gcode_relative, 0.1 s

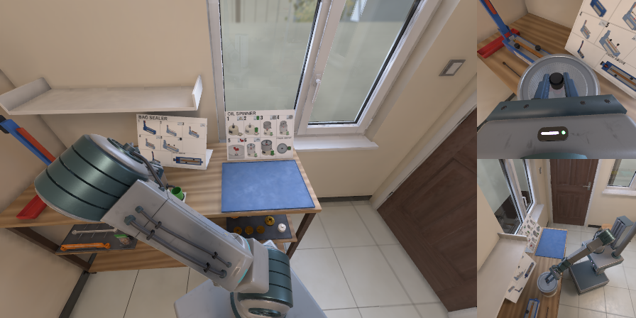R 665 202 1033, 81 20 -54, 24 -97 0, 27. Base. Head -31 43. Camera -5 108 1587, 63 -38 -68, -51 -86 0

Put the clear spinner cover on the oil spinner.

G91 G1 X0.0 Y0.0 Z0.0 A0.0 B0.0 C0.0 S14.0
